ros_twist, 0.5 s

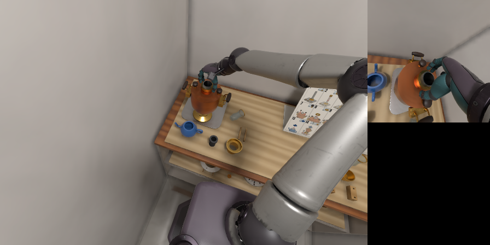R 569 269 266, 0 -1 -100, 53 85 0, 66, tips 15 6 125, 24 87 126, 6 87 126, -10 40 66, -22 39 60. Base. Camera 6 178 858, 48 18 -86, 35 -94 0

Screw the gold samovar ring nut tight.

twist: {linear: {x: -0.001, y: 0.000, z: -0.001}, angular: {x: 0.01, y: 0.00, z: -0.03}}
gripper: {position: 0.052}
thumb: {thumb_x: 0.000, thumb_y: 0.006, thumb_z: 0.000}
index: {index_x: 0.000, index_y: -0.019, index_z: 0.000}
middle: {middle_x: 0.002, middle_y: -0.022, middle_z: 0.000}
ring: {ring_x: 0.000, ring_y: 0.000, ring_z: 0.000}
little: {little_x: 0.000, little_y: 0.000, little_z: 0.000}
cmd_vel: {linear: {x: 0.000, y: 0.000}, angular: {z: 0.000}}
